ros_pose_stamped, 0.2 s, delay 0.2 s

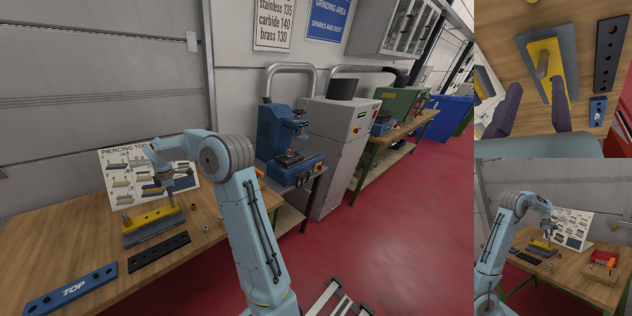R 583 82 149, 1 0 -100, -100 1 -1, 40. Base. Camera 15 133 585, 73 -49 -48, -56 -83 0
pose: {position: {x: 0.5834, y: 0.0824, z: 0.1488}, orientation: {x: -0.705, y: 0.709, z: -0.005, w: 0.003}}
gripper: {position: 0.0401}
base: {forward: 0.0000, left: 0.0000, turn_left: 0.000}

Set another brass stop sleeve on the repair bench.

pose: {position: {x: 0.5837, y: 0.1818, z: 0.1482}, orientation: {x: -0.705, y: 0.709, z: -0.004, w: 0.002}}
